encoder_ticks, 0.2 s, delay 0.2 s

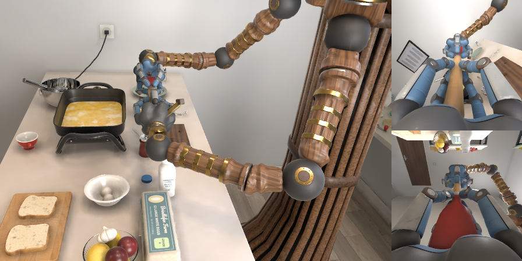R joints 68 43 -85 97 126 -68 -124, 630 -94 303, 0 100 -6, -71 5 71, 20, tips 0 -23 179, 21 0 180, 0 17 180, -18 0 180. L joints 63 45 -93 96 140 -56 -1, 628 20 298, 1 -100 8, -100 -1 0, 20, tips 0 20 178, 20 0 179, 0 -20 178, -19 0 178. Torso joints 545. Base. Camera 704 1191 844, -18 -85 -49, -98 16 8
2821,2538,1086,3156,3478,1278,641,20,0,-23,179,21,0,180,0,17,180,-18,0,180,2765,2562,987,3135,3635,1405,2034,20,0,20,178,20,0,179,0,-20,178,-19,0,178,545,0,0,2048

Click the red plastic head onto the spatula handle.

2823,2537,1085,3158,3478,1278,641,1,0,-6,170,-1,0,166,0,-7,165,7,0,165,2764,2561,988,3136,3636,1406,2033,5,0,2,167,-9,0,161,0,7,161,8,0,161,545,0,0,2048
